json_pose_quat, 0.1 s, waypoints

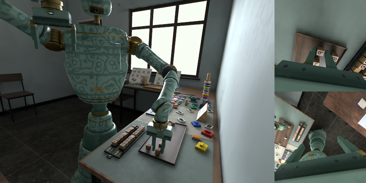R 385 -147 469, 0 0 -100, 0 -100 0, 110. L 484 261 28, -1 0 -100, -63 -78 0, 31. Base. Camera 965 6 437, -93 27 -24, 27 96 4
{"right": {"position": [0.385, -0.147, 0.469], "rotation": [0.000, 1.000, -0.001, -0.002], "gripper": 0.110}, "left": {"position": [0.484, 0.261, 0.028], "rotation": [0.000, -0.943, 0.332, 0.004], "gripper": 0.031}, "base": [0.000, 0.000, 0.000]}

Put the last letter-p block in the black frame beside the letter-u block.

{"right": {"rotation": [0.000, 1.000, 0.000, -0.001]}, "left": {"rotation": [0.001, -0.942, 0.336, 0.003], "gripper": 0.013}, "base": [0.000, 0.000, -0.001]}
